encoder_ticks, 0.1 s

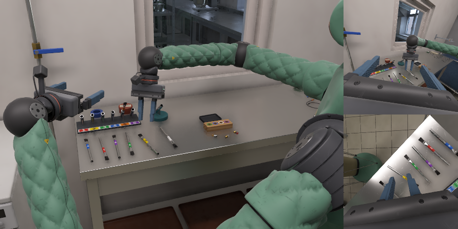R joints 89 31 -81 108 -78 82 -32, 684 53 115, -11 31 -94, 94 33 -1, 32. L joints 34 41 3 114 -66 71 -36, 703 308 299, 27 -96 -7, -96 -26 -8, 110. Torso joints 552. Camera 41 836 618, 51 -74 -44, -83 -56 0
3060,2399,1123,3279,1155,2977,1685,32,2438,2519,2078,3347,1294,2857,1643,110,552

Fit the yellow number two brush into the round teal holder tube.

3037,2385,1125,3239,1186,3023,1462,32,2438,2519,2079,3347,1294,2857,1643,110,552
